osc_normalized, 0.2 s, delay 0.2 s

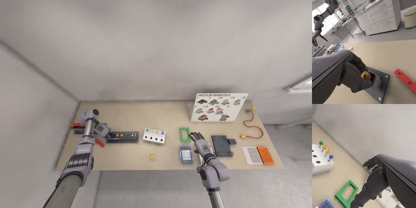R 324 -255 208, 33 9 -94, 91 24 34, 96, tips 15 -12 123, 26 105 124, 5 106 125, -16 106 122, -40 102 103. L 399 400 107, 0 0 -100, 59 81 0, 24, tips 17 -26 125, 22 -65 125, 5 -64 125, -12 -42 56, -28 -40 52. Base. Head 0 62. Camera 224 0 968, 47 0 -88, 0 -100 0

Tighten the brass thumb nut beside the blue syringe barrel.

[0.000, 0.000, 0.000, 0.000, 0.000, 0.000, -1.00, 0.000, 0.000, 0.000, 0.000, 0.000, 0.000, 0.000, 0.000, 0.000, 0.000, 0.000, 0.000, 0.000, 0.000, 0.000, 0.000, 0.000, 0.000, 0.000, 0.000, 0.000, 0.21, -0.007, 0.020, -0.002, 0.007, -0.048, -0.005, 0.000, -0.021, 0.001, 0.001, 0.012, 0.038, 0.001, 0.006, 0.025, 0.000, 0.000, 0.000, 0.000, 0.000]
